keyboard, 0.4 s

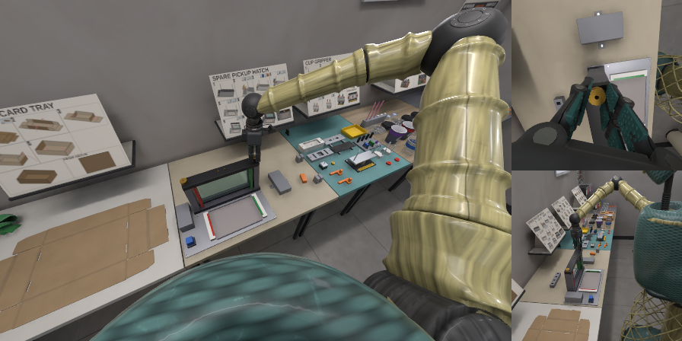R -5 522 556, 1 100 -1, 0 -1 -100, 24. Base. Head -11 48. Camera 763, 0 75 67, 100 0 0

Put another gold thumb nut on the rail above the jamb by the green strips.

> d1 q38 z14
